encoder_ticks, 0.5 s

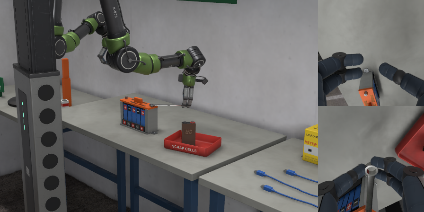R joints -3 6 85 38 -78 116, 509 -126 136, -10 4 -99, -41 -91 0, 7, tips 0 -15 144, 12 8 144, -12 12 145. L joints 31 -19 130 23 -78 145, 361 341 251, 0 0 -100, 99 -10 0, 22, tips 0 20 130, 12 -19 131, -12 -19 131. Torso joints 834. Base. Camera -618 -1836 708, 48 83 -27, 87 -50 0
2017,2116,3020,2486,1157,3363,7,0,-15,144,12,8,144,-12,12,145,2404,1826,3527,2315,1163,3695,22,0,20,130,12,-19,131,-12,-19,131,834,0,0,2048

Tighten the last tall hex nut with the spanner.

2013,2146,2983,2486,1145,3341,0,0,11,131,12,-10,135,-12,-9,135,2403,1827,3527,2314,1164,3696,22,0,20,130,12,-19,131,-12,-19,131,834,0,0,2048
